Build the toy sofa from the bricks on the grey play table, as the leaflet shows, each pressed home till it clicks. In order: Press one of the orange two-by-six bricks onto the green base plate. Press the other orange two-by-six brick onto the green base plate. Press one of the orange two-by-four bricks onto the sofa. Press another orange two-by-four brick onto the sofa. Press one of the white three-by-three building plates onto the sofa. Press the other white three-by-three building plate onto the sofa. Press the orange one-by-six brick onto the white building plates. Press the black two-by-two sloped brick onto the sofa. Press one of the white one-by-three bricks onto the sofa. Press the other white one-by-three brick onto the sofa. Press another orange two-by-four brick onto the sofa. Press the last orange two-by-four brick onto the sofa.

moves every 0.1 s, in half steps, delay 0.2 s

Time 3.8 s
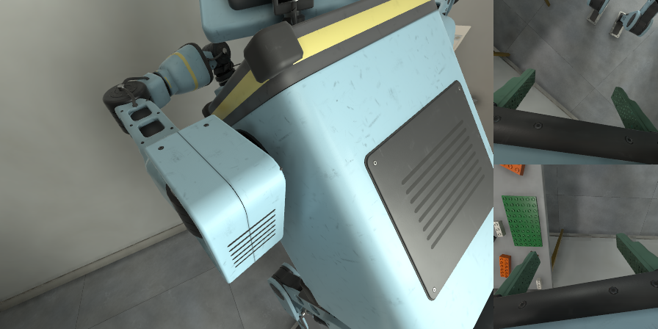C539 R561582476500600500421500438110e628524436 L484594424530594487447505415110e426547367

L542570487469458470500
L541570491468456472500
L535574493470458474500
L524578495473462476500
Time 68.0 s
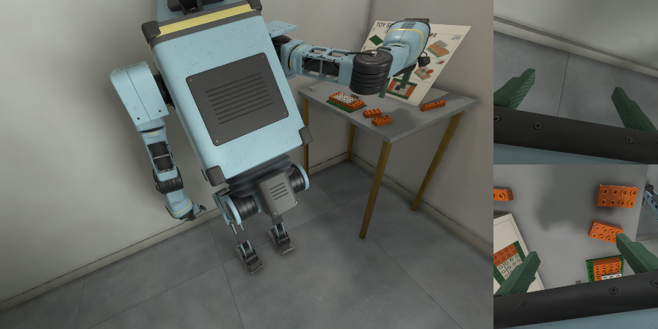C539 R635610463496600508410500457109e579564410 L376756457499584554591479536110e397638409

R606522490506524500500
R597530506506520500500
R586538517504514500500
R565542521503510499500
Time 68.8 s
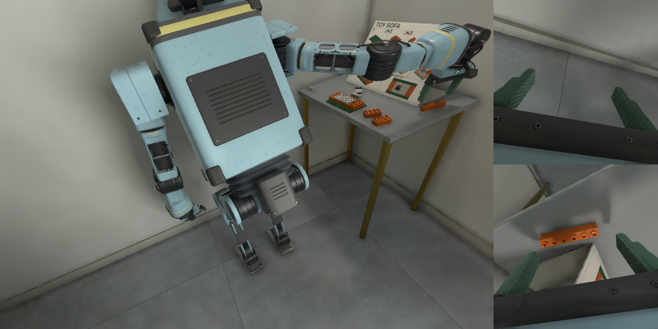C539 R670622460497599517402500479109e596567436 L376756457499584554591479536110e397638409

R501502503500502500500
hold
R502508501
R504520500
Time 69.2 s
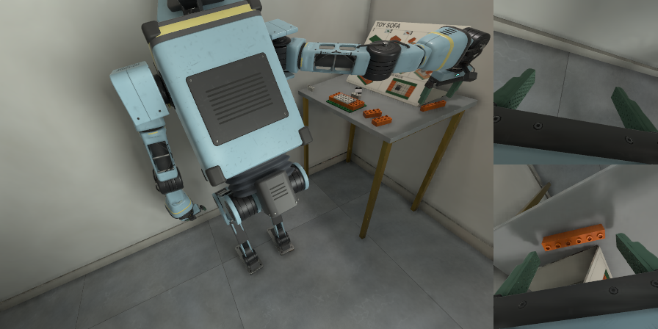C539 R671623461497599517402501480109e596567437 L376756457499584554591479536110e397638409

R504528500501500498500
R502530501
R500522500
hold
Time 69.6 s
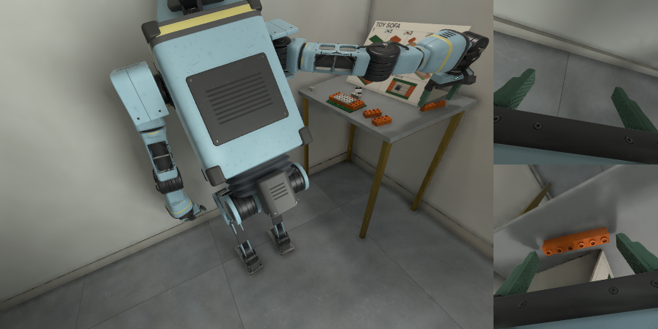C539 R672627461498599517402502480109e596570438 L376756457499584554591479536110e397638409

hold
R500500500500500500460
R500500500500500500460
R500500500500500500460
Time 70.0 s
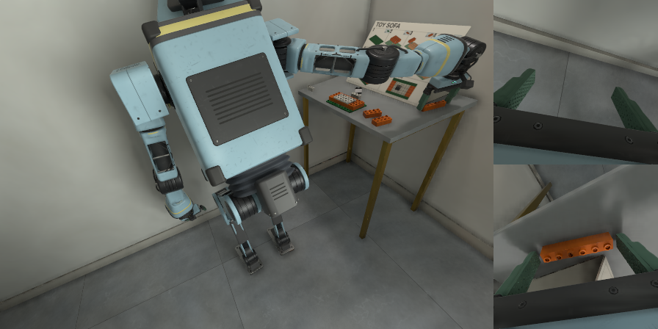C539 R672629461498599517402502480109e596570438 L376756457499584554591479536110e397638409

R500500500500500500490
R500500500500500500490
R500484500500500500490
R500460500
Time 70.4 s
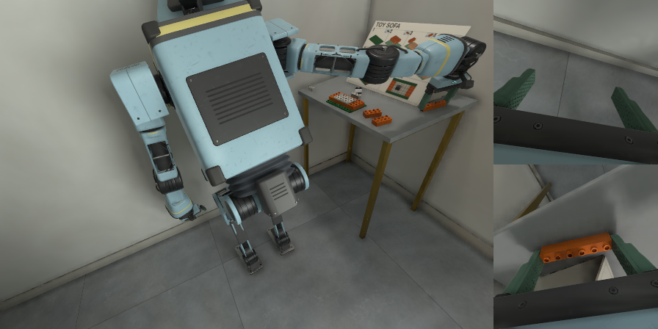C539 R672629461498599517402502480094e596570438 L376756457499584554591479536110e397638409

R498428499500502500500
R494402500500504500500
R476404501502510501500
R450428505506520502500
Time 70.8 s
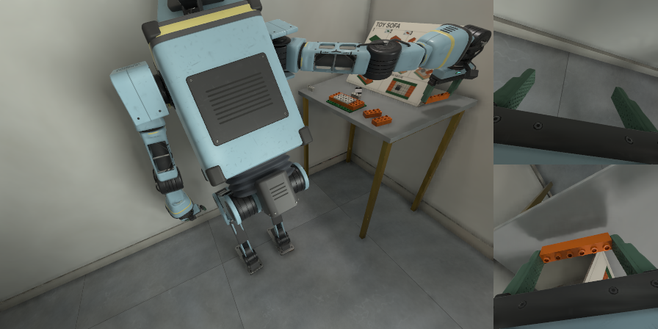C539 R671615461499599517402502482094e596563435 L376756457499584554591479536110e397638409

R432446506507528503500
R421462508507532503500
R408476512509538504500
R400488521511542505500
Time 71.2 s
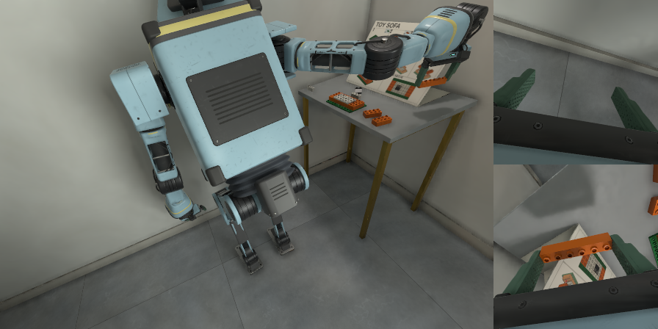C539 R660603462501598520400502497094e590561423 L376756457499584554591479536110e397638409

R397496535515546506500
R400504553517548507500e442546456
R410514571520548508500
R421524584518548508500
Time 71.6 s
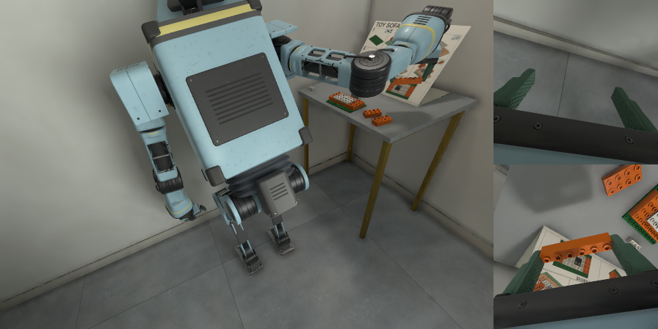C539 R636600469508595530406497533094e573568406 L376756457499584554591479536110e397638408

R429528592514546508500
R430530590506548507500
R429528581493552506500e530508528
R431528567482552508500e552490546
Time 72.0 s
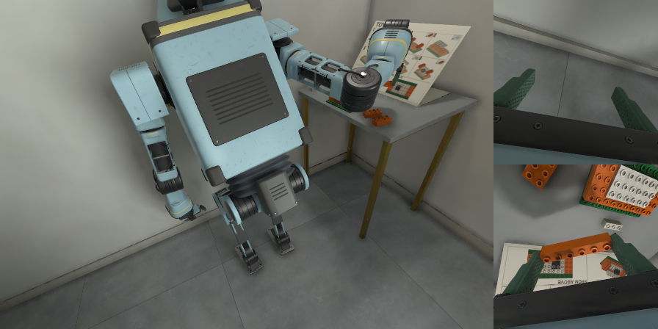C539 R622605485513592536421488560094e570574404 L376756457499584554591479536110e397638408

R434530555474550511500e569482563
R442534541474542511500
R459540526481528509500
R477538514489516506500
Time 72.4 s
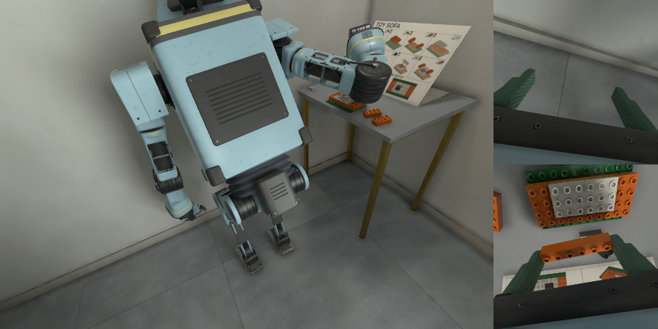C539 R605613500517598514451496587094e583573417 L376756457499584554591479536110e397638409

R491522505
hold
hold
hold
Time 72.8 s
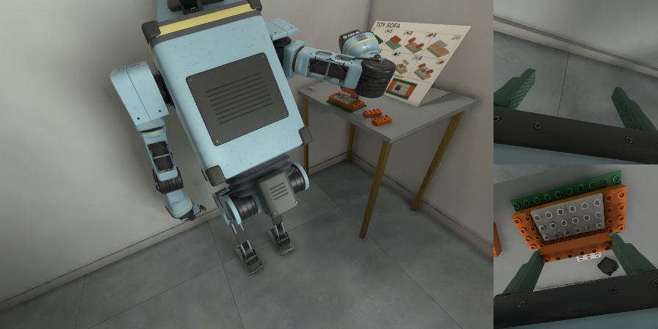C539 R602618502515599507458500591094e586573421 L376756457499584554591479536110e397638409

R504512502502500496500
R505522504502500494500
R501522503
R500516500
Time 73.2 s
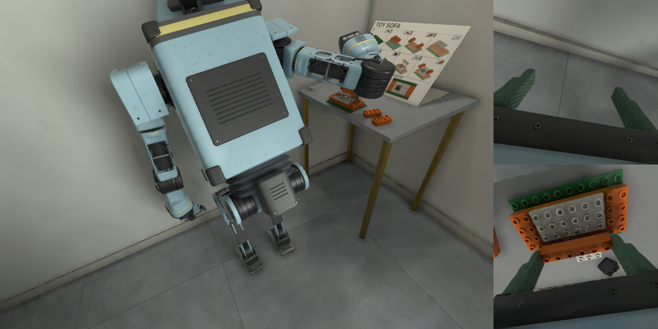C539 R603621502517598508458500591094e585575420 L376756457499584554591479536110e397638409

hold
R501504498
hold
hold
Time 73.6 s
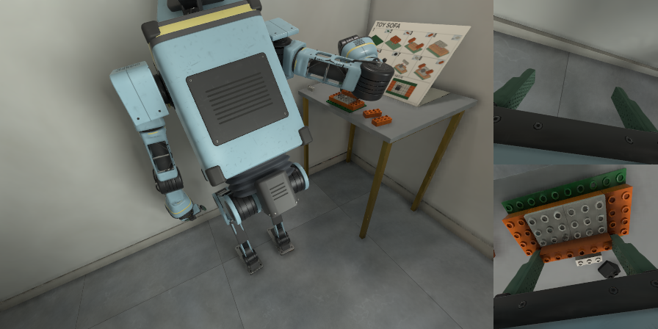C539 R602622502517598509458499591094e585575420 L376756457499584554591479536110e397638409

R499502497
R500500496
R499500497500498500500
hold
hold
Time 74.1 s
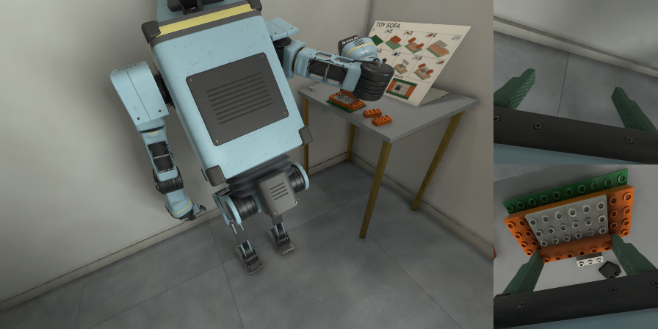C539 R602622501518598509457499590094e585575420 L376756457499584554591479536110e397638409

hold
R500506500
R500512500
R500516500
R502520501
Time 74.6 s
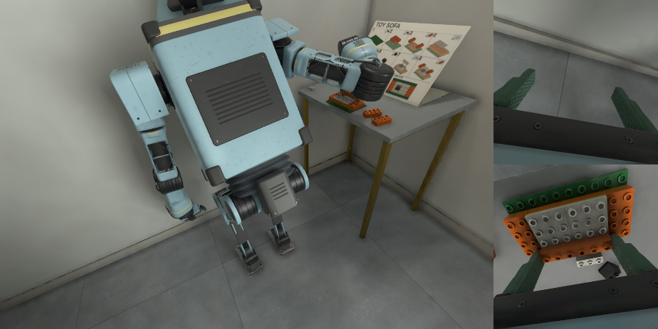C539 R602623501518598510457499590094e584576419 L376756457499584554591479536110e397638409

hold
hold
R500508500
R500502500
R500500500
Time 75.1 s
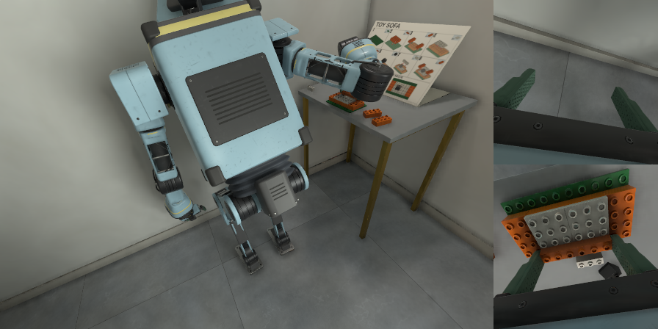C539 R602623501518598510457499590094e584576419 L376756457499584554591479536110e397638409

R500500500500500500510
hold
hold
hold
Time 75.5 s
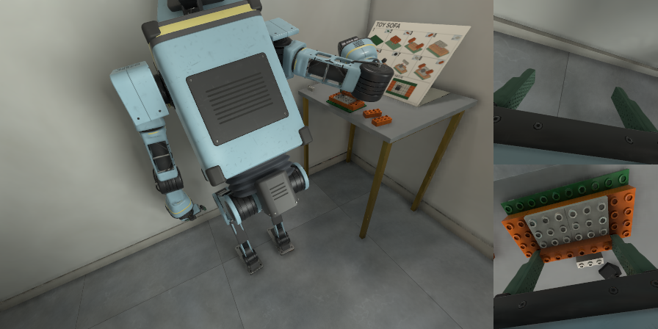C539 R602623501518598509457499590097e584576419 L376756457499584554591479536110e397638409

R500496500
R500478500
R504462502500498500500
R515464517497484503500
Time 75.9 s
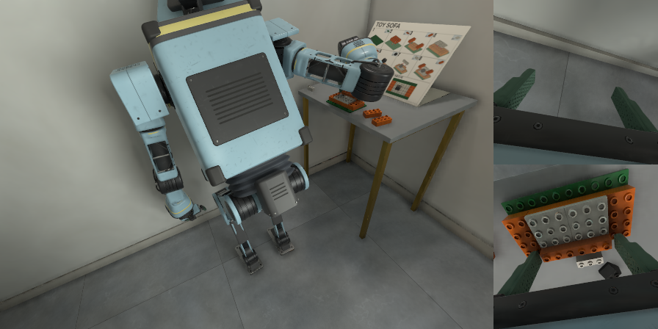C539 R602621502518598510457499590104e584575419 L376756457499584554591479536110e397638409

R527476535495466507500
R536492550494452510500
R542504555492446510460
R543508557492442510460
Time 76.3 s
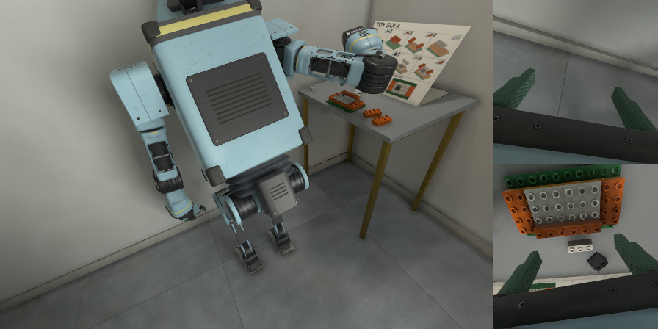C539 R606616507513599509442500582104e588572423 L376756457499584554591479536110e397638409

R544508555490442509460
R541510552491448507461
R536514543491456505500
R524524530495468502500
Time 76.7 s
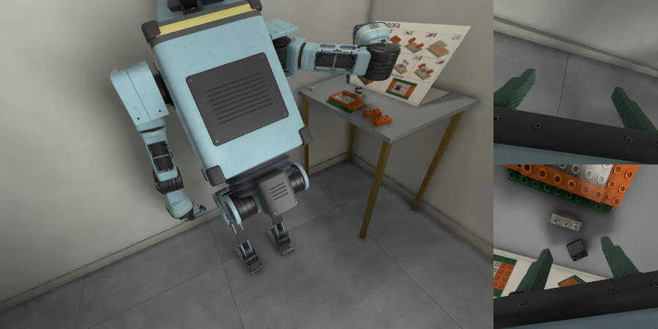C539 R617618520502600504412500547055e598568442 L376756457499584554591479536110e397638409

R513530516496482500500
R506520507
hold
hold
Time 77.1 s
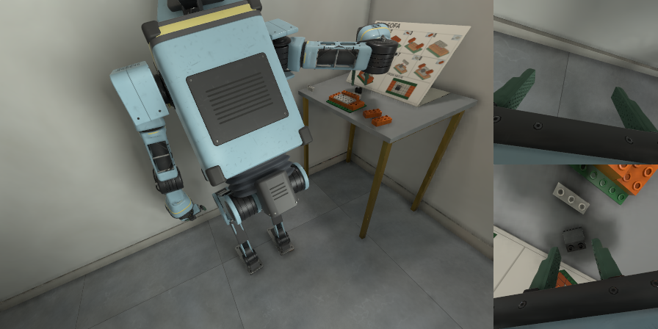C539 R620623525500600500405500532045e600568449 L376756457499584554591479536110e397638409

hold
R501512498500498500500
R500522496
R499526497
R500522500
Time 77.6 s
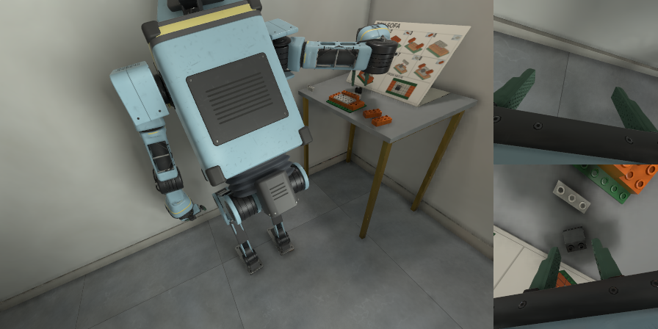C539 R620624524500600500405500532045e600568449 L376756457499584554591479536110e397638409

R500522500
R500520500
R500512500
hold
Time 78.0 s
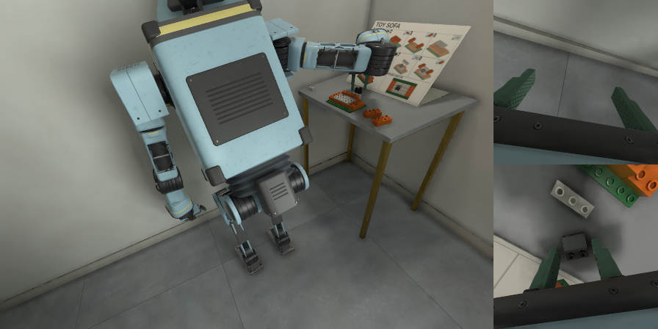C539 R620630524500600500405500531045e600570449 L376756457499584554591479536110e397638409

hold
R500500500503500499460
R500500500503500499460
R500500500500500500460
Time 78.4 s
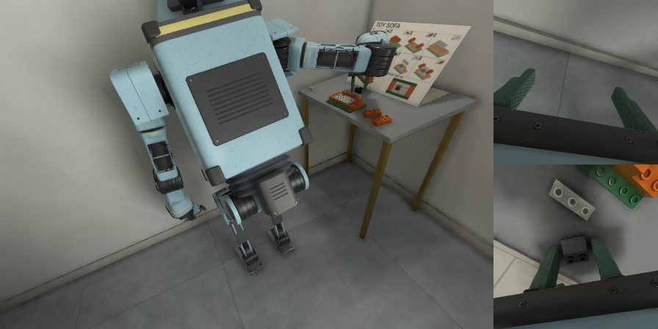C539 R620631524501600501405500531044e600570449 L376756457499584554591479536110e397638409

R500500500499500502469
R500496500
R500478500500500500500
R497458497501502498500
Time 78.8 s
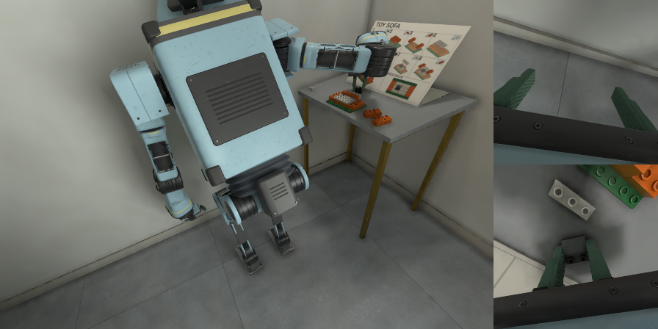C539 R620631524500600501405500531030e600570449 L376756457499584554591479536110e397638409

R485446485500516500500
R468442472498530499500
R452450458498544499500
R441460449499554502500e482492445
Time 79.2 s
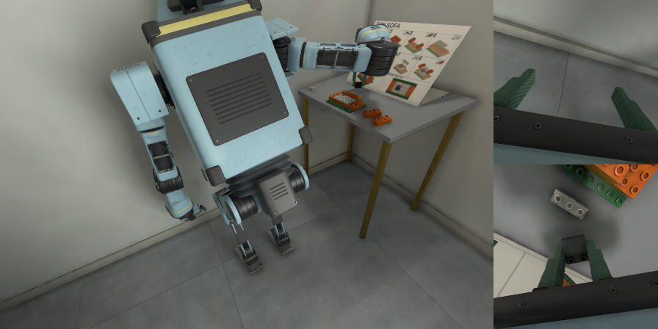C539 R617620521501600501409500542030e599568445 L376756457499584554591479536110e397638409

R436472445499558502500
R435478447499558502500
R440488451499554502500
R447498456499546502500
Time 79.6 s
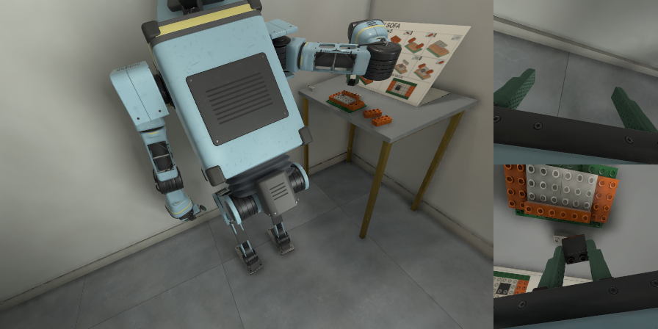C539 R604613510501600501434500575030e594567432 L376756457499584554591479536110e397638409

R461514469499534502500
R477526482499520502500
R490520494499510502500
hold
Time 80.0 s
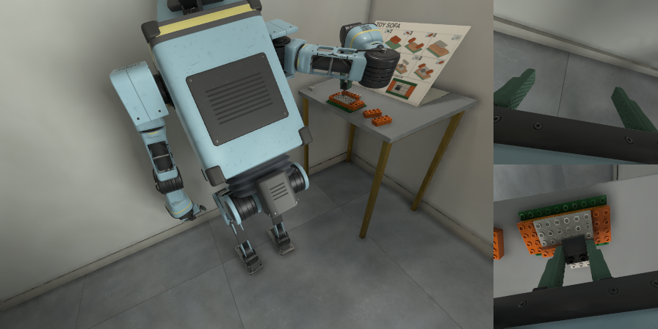C539 R595614503500600501455499589030e591569426 L376756457499584554591479536110e397638409

hold
R498510499
R496520498501500498500
R496524498
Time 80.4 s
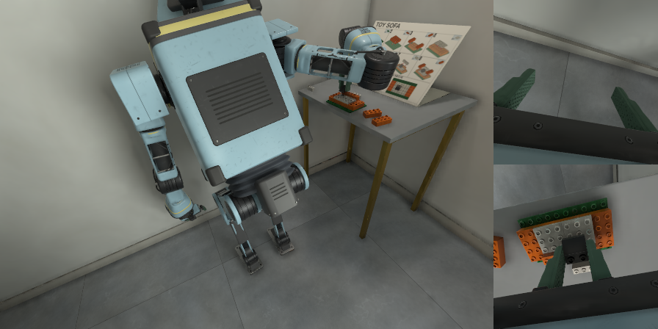C539 R595617502500600501457499590030e590570425 L376756457499584554591479536110e397638409

R500522500
R501518503
R504512502
R502506501
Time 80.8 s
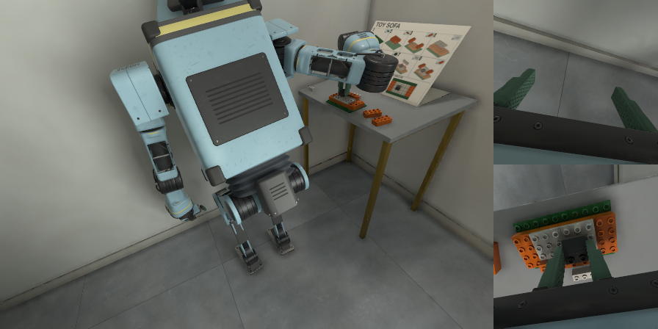C539 R594621502501600501458499591030e589572425 L376756457499584554591479536110e397638409

hold
hold
R503502499
hold
hold
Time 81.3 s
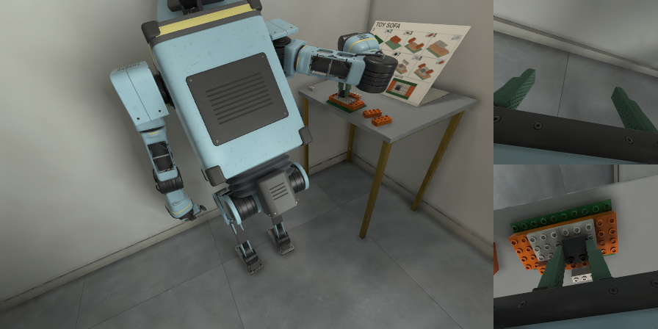C539 R595622503501600501457499590030e589572425 L376756457499584554591479536110e397638409

hold
R502504501
R502508501
R500512500
R500514500
R500514500
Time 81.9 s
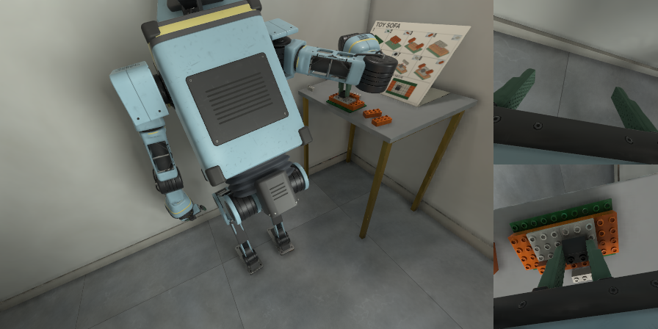C539 R595622502501600501457499590030e589572425 L376756457499584554591479536110e397638409

hold
hold
R500506500
R500502500
R500500500
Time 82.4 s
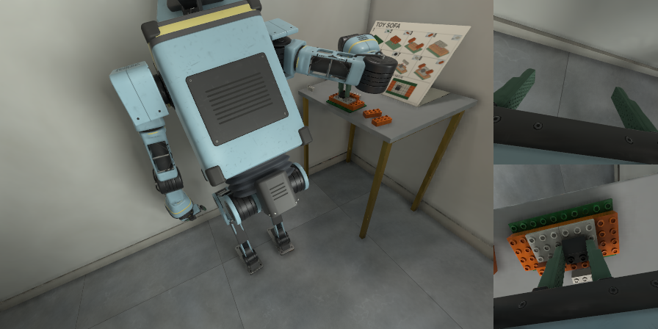C539 R595623502501600501457499590030e589572424 L376756457499584554591479536110e397638409

R500500500499500502510
hold
hold
hold
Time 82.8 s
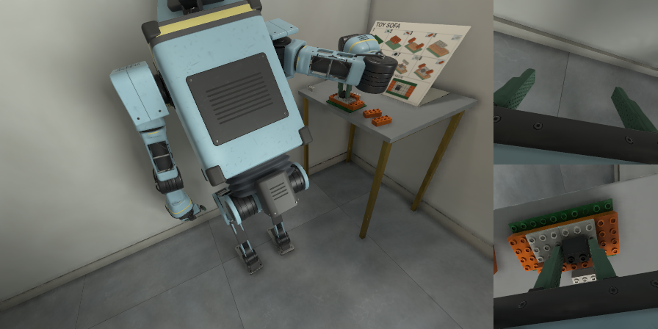C539 R595623502500600501457499590040e589572425 L376756457499584554591479536110e397638409

R500496500
R500474500
R497454507501494498500
R487456531501474498500
R473470558501452498490
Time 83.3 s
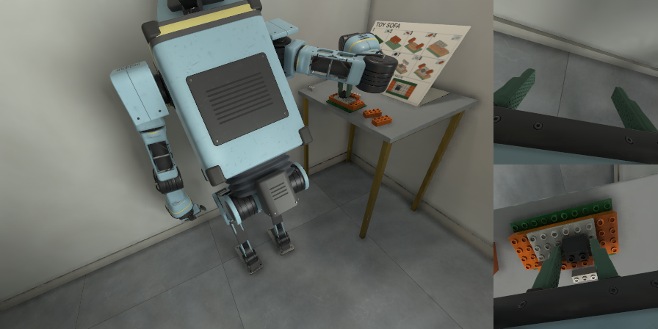C539 R595619503500600501457499590040e590570425 L376756457499584554591479536110e397638409

R464484576502438496500
R460494581502434496500
R459498583503432497500
R459500583503432499500
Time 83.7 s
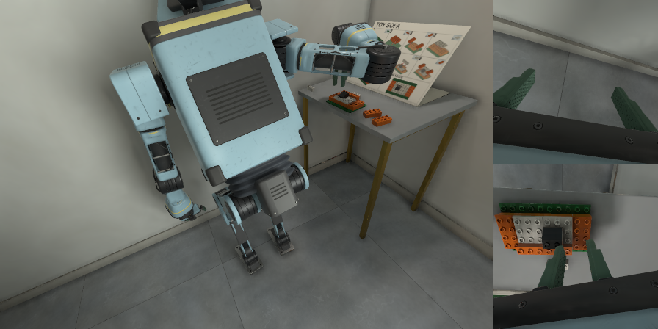C539 R588614515502600502427500568030e598568440 L376756457499584554591479536110e397638409

R459504583503432499500
R459506583504432500500
R459508583504432500500
R457510582504434500500
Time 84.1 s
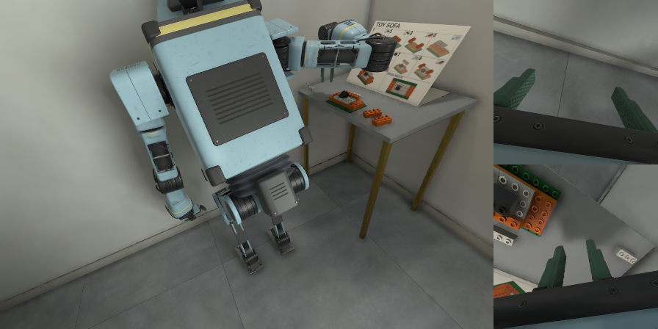C539 R579614533501600505403500523030e602566459 L376756457499584554591479536110e397638409

R459516576504436500500e501484581
R465522568504444500500e499484571
R475532550503460499500e496490550
R485536531502476501500e498496532
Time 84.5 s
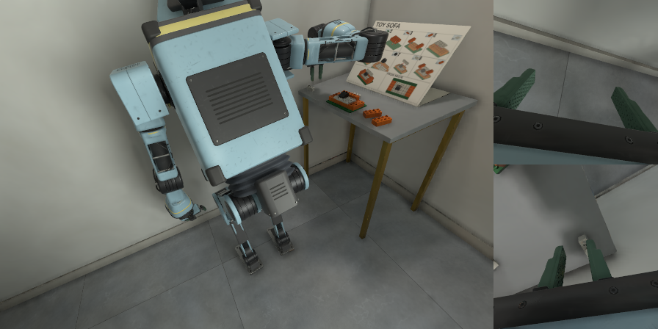C539 R570617550499600507403500475030e603563477 L376756457499584554591479536110e397638409

R493524512502488501500
R499508502
R500500500
hold
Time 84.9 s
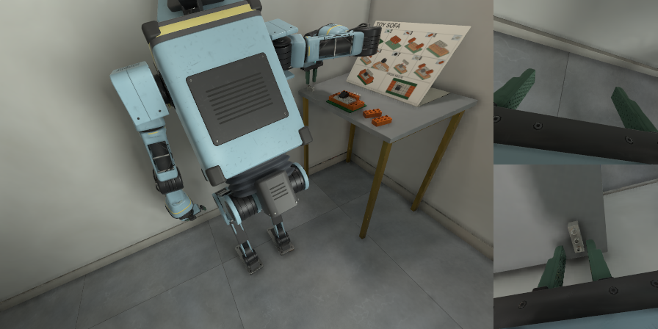C539 R567623556497600508409501459030e602563481 L376756457499584554591479536110e397638408

R500502500
R498514499
R499528497
R498532499
R500528500
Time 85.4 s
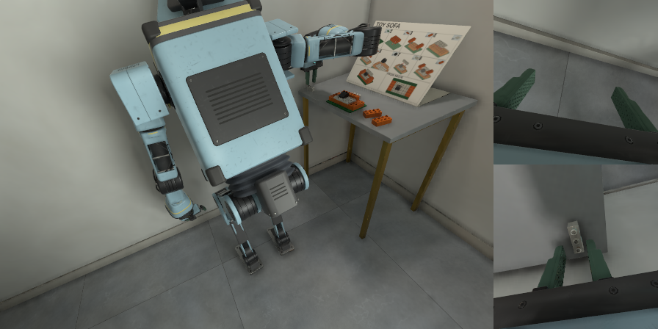C539 R567625555497600508409501459030e602563482 L376756457499584554591479536110e397638408

R500516500
hold
hold
hold
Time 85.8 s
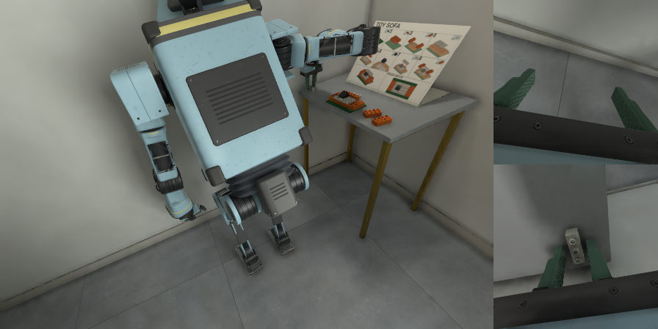C539 R567630555497600508409501459030e602563482 L376756457499584554591479536110e397638408

R500500500500500500470
hold
hold
hold
hold
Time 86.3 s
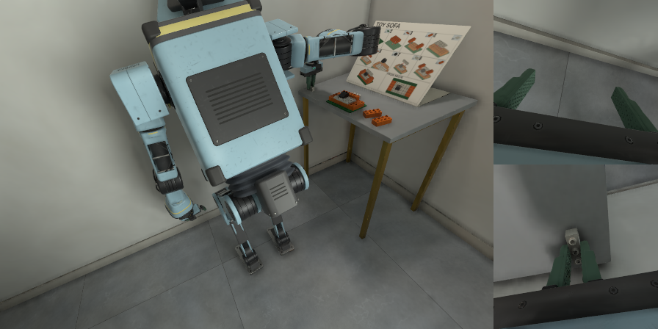C539 R567630555497600508409501460014e602563482 L376756457499584554591479536110e397638408

hold
R500488500
R500466500
R508452486
R522448462
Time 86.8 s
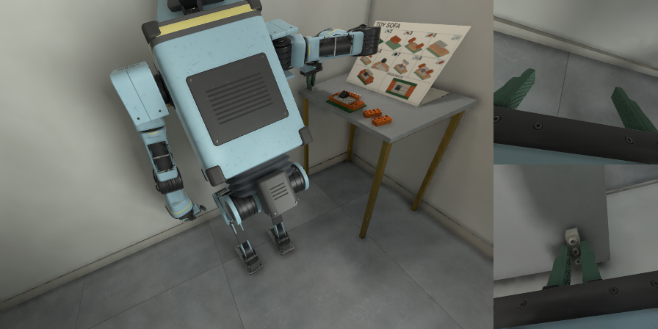C539 R567627555497600508409501460014e602563482 L376756457499584554591479536110e397638408

R541454437e505506420
R554468417499498502500e501506399
R561478406e493506387
R562480403
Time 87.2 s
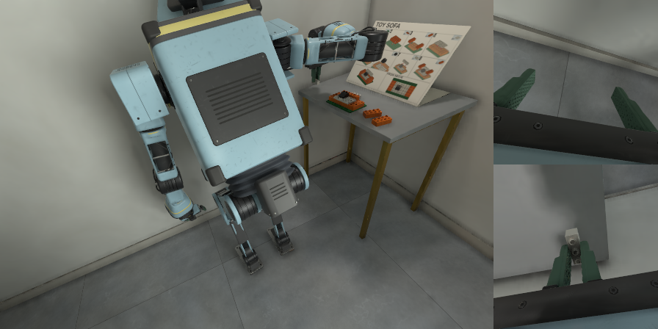C539 R575617543497600509409501459014e603565465 L376756457499584554591479536110e397638409

R562480403
R561480402498498499500
R558482407
R554486417
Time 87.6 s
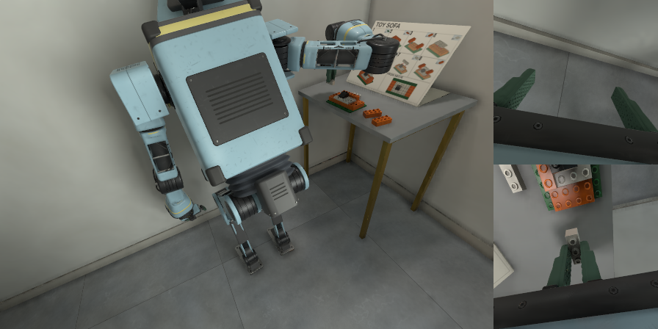C539 R589612522497600509409501458014e598566441 L376756457499584554591479536110e397638409

R543498433
R529516456
R516520476
R506512492
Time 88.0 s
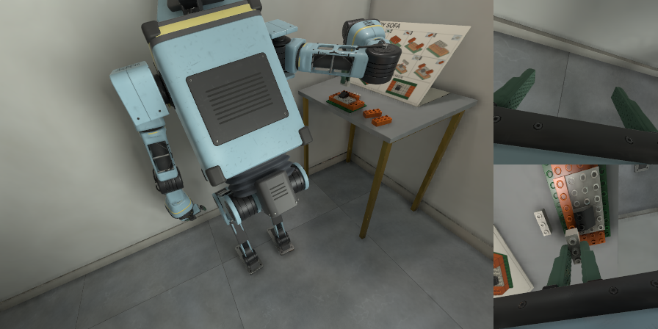C539 R598612508497600508409501458014e591567427 L376756457499584554591479536110e397638409

hold
hold
hold
R501510503499498502500
R501520503
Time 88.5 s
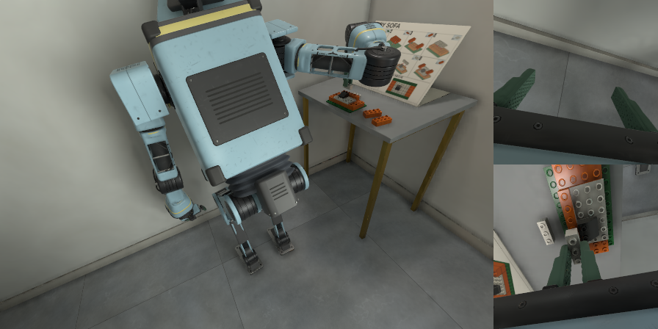C539 R599613507498600508409501458014e591567426 L376756457499584554591479536110e397638409

R499522502
R497516501
R497508501
R500502500
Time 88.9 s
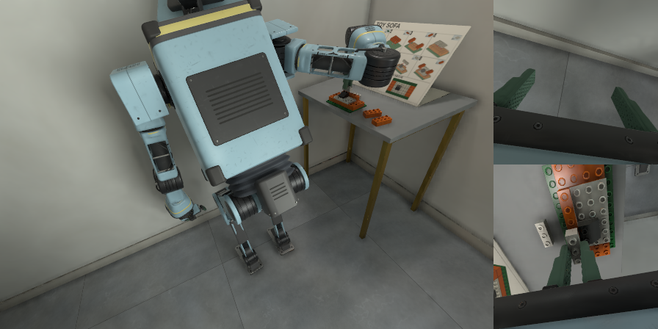C539 R599617507497600508410500457014e591569426 L376756457499584554591479536110e397638409

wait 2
R500504500
R500508500
R500512500
R500514500
hold
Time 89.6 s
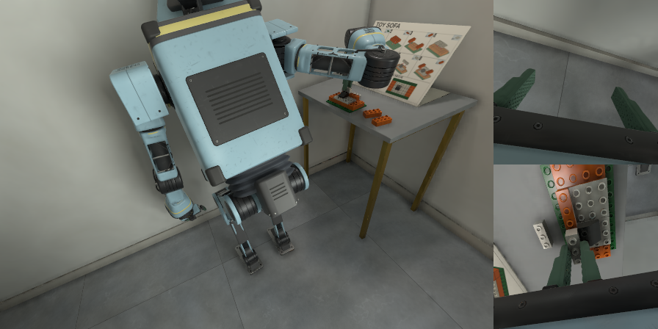C539 R599618507497600508410501457014e591569426 L376756457499584554591479536110e397638409

hold
R500506500
R500502500
R500500500
R500500500500500500510
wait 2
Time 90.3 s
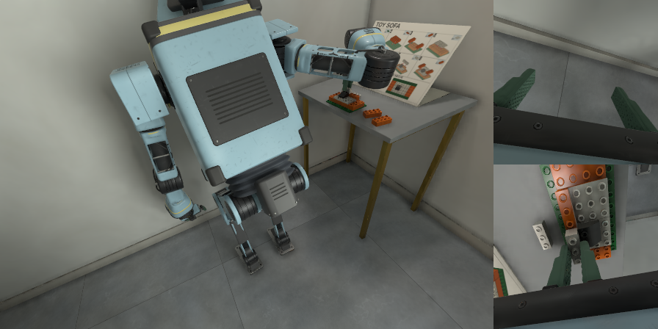C539 R599618507497600508410501457014e591569426 L376756457499584554591479536110e397638409

hold
R500496500
R500478500
R506462500
